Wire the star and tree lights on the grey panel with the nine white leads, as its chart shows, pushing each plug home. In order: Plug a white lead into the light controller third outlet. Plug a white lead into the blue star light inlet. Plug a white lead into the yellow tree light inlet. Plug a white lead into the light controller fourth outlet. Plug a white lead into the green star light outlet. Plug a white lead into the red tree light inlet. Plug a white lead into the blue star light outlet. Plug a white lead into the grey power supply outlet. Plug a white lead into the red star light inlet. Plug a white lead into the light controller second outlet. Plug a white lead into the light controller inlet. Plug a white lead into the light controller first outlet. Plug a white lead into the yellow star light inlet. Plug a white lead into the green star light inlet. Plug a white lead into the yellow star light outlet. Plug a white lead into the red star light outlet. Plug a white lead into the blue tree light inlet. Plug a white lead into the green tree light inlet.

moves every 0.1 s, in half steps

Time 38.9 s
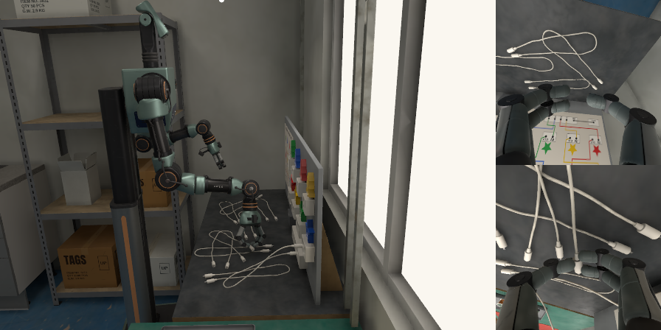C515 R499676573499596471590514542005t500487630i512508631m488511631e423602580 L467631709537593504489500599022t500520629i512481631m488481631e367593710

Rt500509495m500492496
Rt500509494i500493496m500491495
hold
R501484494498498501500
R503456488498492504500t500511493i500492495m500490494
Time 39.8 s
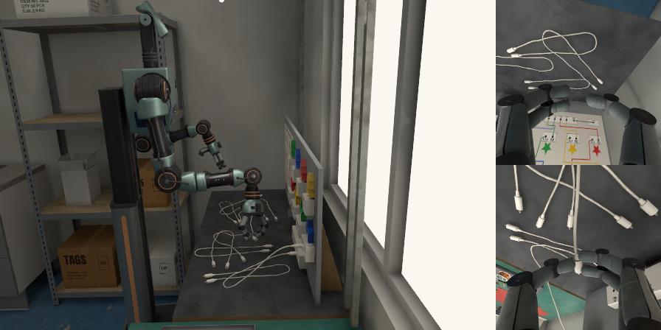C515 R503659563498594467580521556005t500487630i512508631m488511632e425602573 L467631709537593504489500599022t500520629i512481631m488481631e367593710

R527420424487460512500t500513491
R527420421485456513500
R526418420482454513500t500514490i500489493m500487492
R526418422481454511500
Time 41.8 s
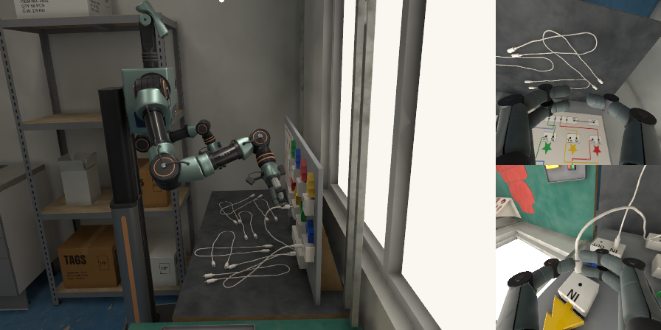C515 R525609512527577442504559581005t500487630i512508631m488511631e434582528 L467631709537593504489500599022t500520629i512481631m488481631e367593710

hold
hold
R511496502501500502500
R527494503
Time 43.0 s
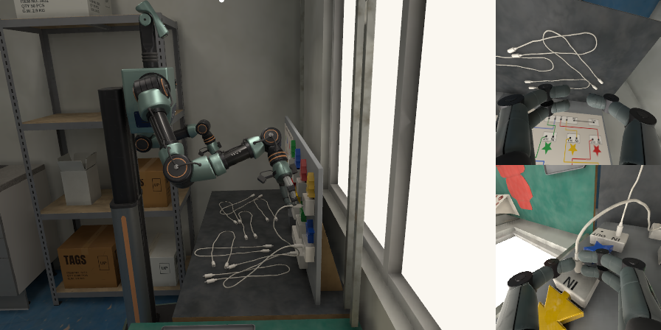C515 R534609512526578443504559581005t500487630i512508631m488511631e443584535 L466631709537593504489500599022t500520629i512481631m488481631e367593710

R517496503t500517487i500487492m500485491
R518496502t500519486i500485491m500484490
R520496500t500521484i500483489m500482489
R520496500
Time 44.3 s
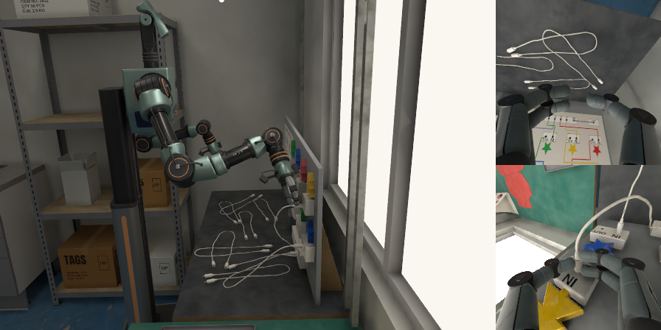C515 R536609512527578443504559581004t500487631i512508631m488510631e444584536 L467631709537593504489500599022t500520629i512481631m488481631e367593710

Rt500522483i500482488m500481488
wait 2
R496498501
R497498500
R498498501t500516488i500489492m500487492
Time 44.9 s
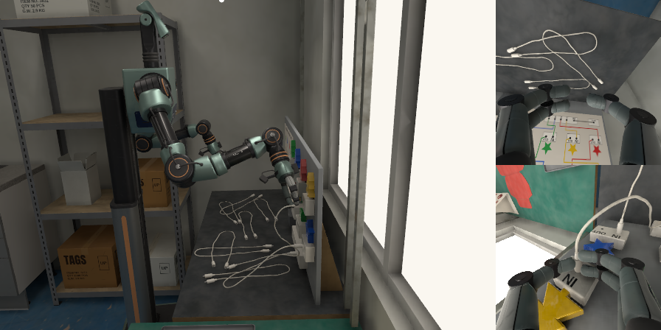C515 R536609512526578443504559581004t500487631i512508632m488510631e444584536 L467631709537593504489500599022t500520629i512481631m488481631e367593710

Rt500503495i500501497m500499497
Rt500494499i500510499m500508499
Rt500492500i500512499m500509499
Rt500491500i500511500m500509500
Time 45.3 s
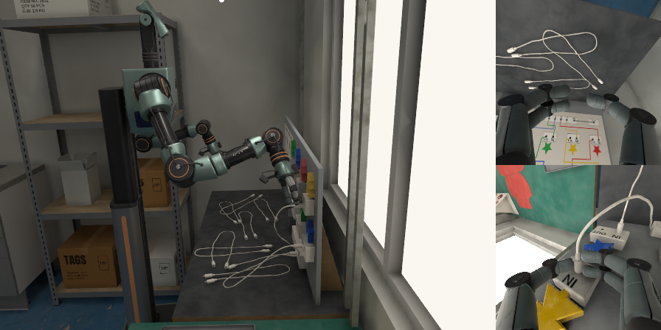C515 R536609512526578443504559581014t500484630i512514630m488515630e444584536 L467631709537593504489500599022t500520629i512481631m488481631e367593710

Rt500496500i500505501m500504501
hold
hold
Ri500499500
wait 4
R496496501
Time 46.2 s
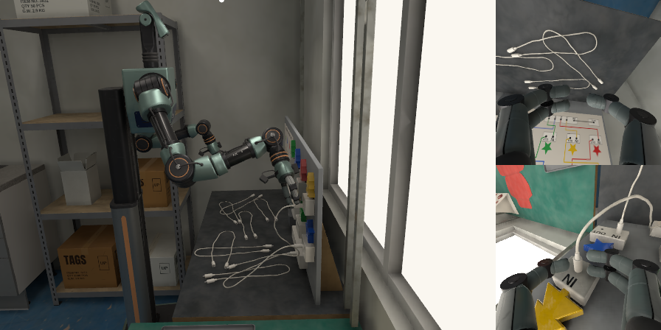C515 R536609512526578443504559581022t500480630i512519631m488519631e445584536 L467631709537593504489500599022t500520629i512481631m488481631e367593710

hold
hold
hold
R479482512t500492500i500508500m500508500
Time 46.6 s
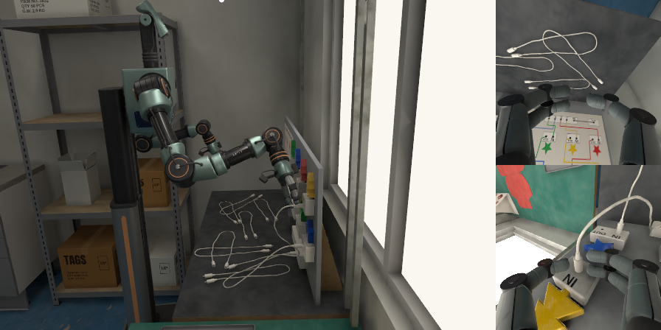C515 R535608512526578443504559581022t500480630i512519631m488519631e444584536 L467631709537593504489500599022t500520629i512481631m488481631e367593710

R458466523t500485503i500517505m500517505
R425460527t500483508i500519509m500519509
R403468523t500488508m500513507
R385480526m500506504
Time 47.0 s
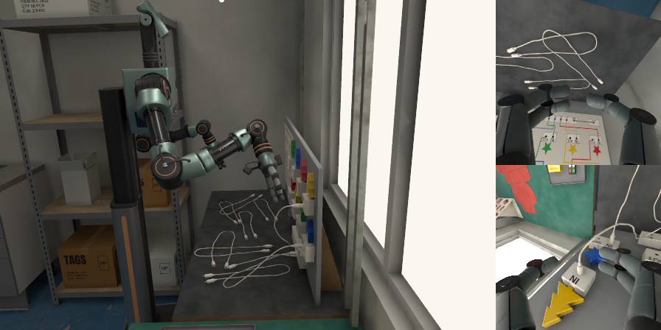C515 R520602517527577442504559581058t500462637i512538639m488538639e435582528 L467631709537593504489500599022t500520629i512481631m488481631e367593710

R385494529t500498502
R386518530
R397540528
R406566523501502502500
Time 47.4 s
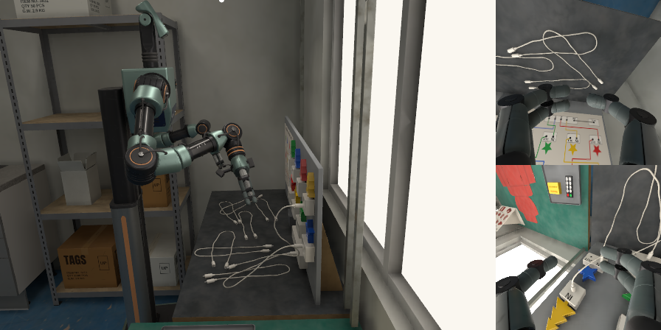C515 R498607523527577442504559581061t500461639i512539640m488539640e419572514 L467631709537593504489500599022t500520629i512481631m488481631e367593710

R418580520t500499500
R423592516
R428592513501504502500
R440582509506524501500
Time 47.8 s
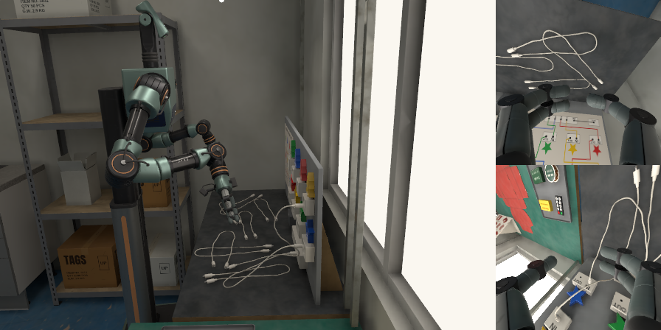C515 R483625526524578442505558581061t500460639i512539640m488539640e401577520 L466631709537593504489500599022t500520629i512481631m488481631e367593710

R450570509510546497500
R464556509515562497500
R473544507515568497500
R478536504515572494500
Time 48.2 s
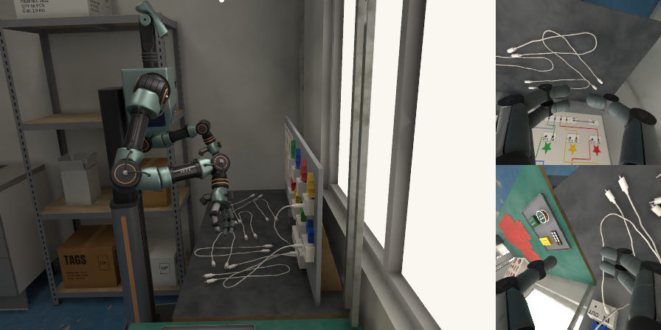C515 R476637527501583444542550576061t500460639i512539640m488539640e399586532 L467631709537593504489500599022t500520629i512481631m488481631e367593710

R477534502514572492500
R478530501512572489500
R478530504511572487500
R480528502509572486500
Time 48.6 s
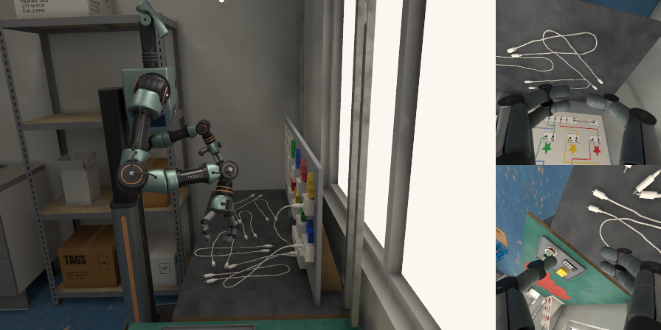C515 R471644528483588456578540548061t500460639i512539640m488539640e405587532 L467631709537593504489500599022t500520629i512481631m488481631e367593710

R478528501509570486500
R478528501508572484500
R478528501506572484500
R477528502503572483500
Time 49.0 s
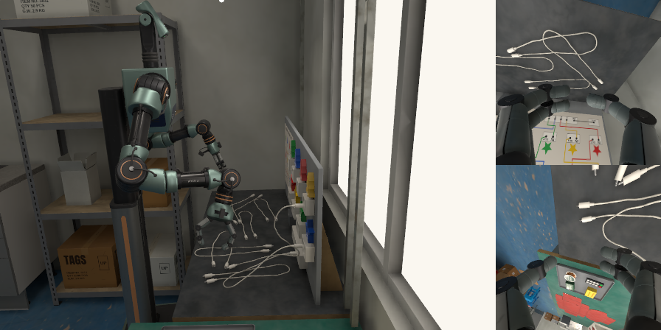C515 R467649528474592469595530511061t500460639i512539640m488539640e406583526 L467631709537593504489500599022t500520629i512481631m488481631e367593710

R478528504500572483500
R478528504498572484500
R478528504497570485500
R477532502494572485500
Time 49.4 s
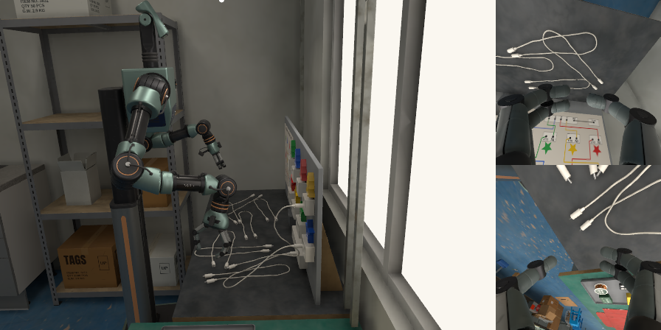C515 R462656529473595483588518457061t500460639i512539640m488539640e405579521 L467631709537593504489500599022t500520629i512481631m488481631e367593710

R477534502491572484500
R481538504489572485500
R484542504491570487500
R494550505489570488500
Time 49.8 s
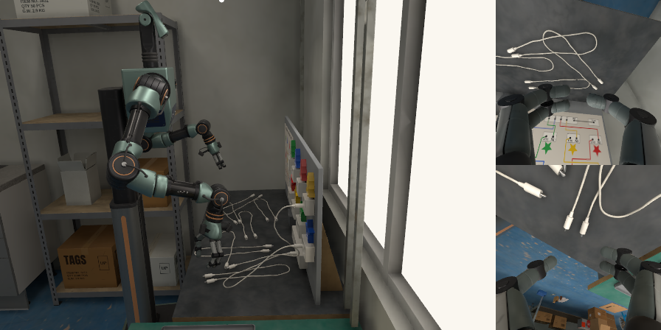C515 R459665530475596490557506418061t500460639i512539640m488539640e401578522 L466631709537593504489500599022t500520629i512481631m488481631e367593710

R505554504487564489500
R525548504491542494500
R538538502
R528520502
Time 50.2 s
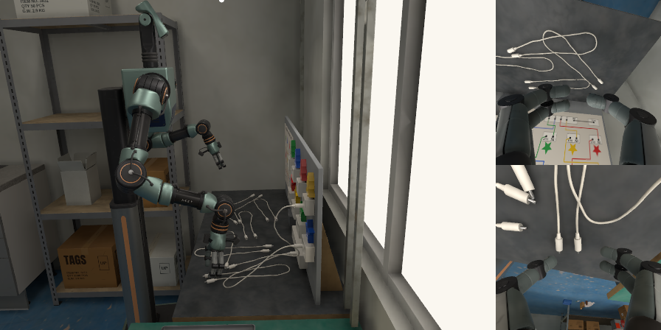C515 R464674530475597491535500406061t500460639i512539640m488539640e405586530 L466631709537593504489500599022t500520629i512481631m488481631e367593710

R511506502
hold
hold
R501508484504502485500
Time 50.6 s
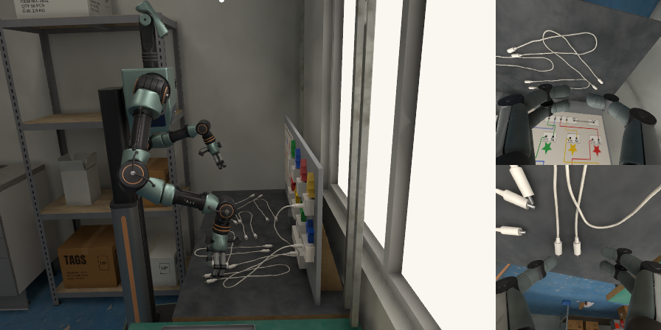C515 R465675530476597491535500406061t500460639i512539640m488539640e406587531 L466631709537593504489500599022t500520629i512481631m488481631e367593710

R503518470509502474500
R502528472508502477500
R501532484
R500526500502500496500
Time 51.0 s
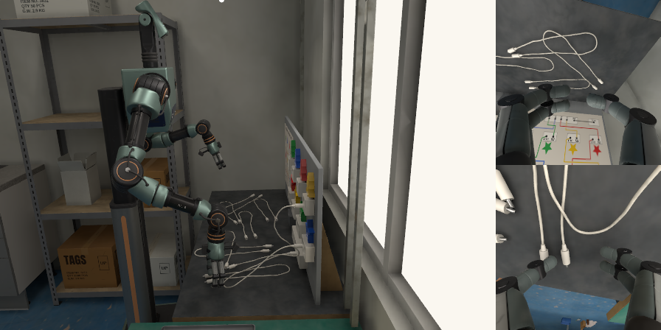C515 R466681526488599496534500406061t500460639i512539640m488539640e403583527 L466631708537593505489500599022t500520629i512481631m488481631e367593710

R498516511
R494504519
R489500525
R488498528
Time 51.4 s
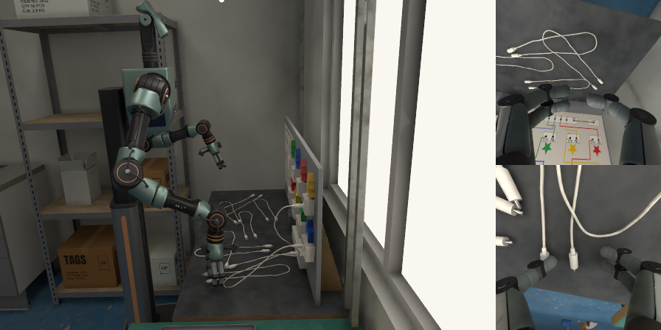C515 R465682530489599496534500406061t500460639i512539640m488539640e402585530 L467631709537593504489500599022t500520629i512481631m488481631e367593710

R489498525
R493498517
hold
hold
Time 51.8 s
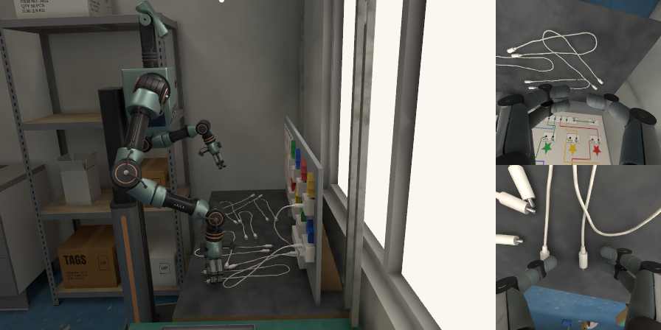C515 R463682533489599496534500406061t500460639i512539640m488539640e400586531 L466631709537593504489500599022t500520629i512481631m488481631e367593710

hold
hold
hold
R500500500
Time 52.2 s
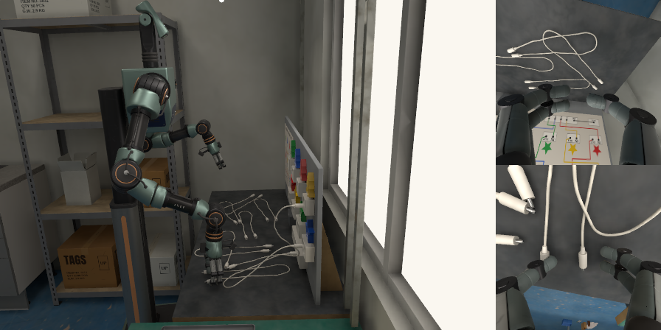C515 R463682532489599496534500406061t500460639i512539640m488539640e400586531 L467631709537593504489500599022t500520629i512481631m488481631e367593710

hold
hold
hold
hold
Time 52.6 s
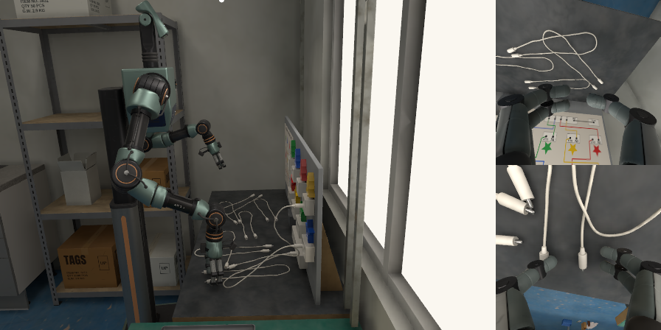C515 R464682532489599496534500406061t500460639i512539640m488539640e400586531 L467631709537593504489500599022t500520629i512481631m488481631e367593710

R502502499501500504500t500500499i500498498m500498498
R502504496502500506500t500506494i500490491m500490491
R502504496503500510500t500512491i500488491m500488491
R502504496504500512500i500490493m500490493
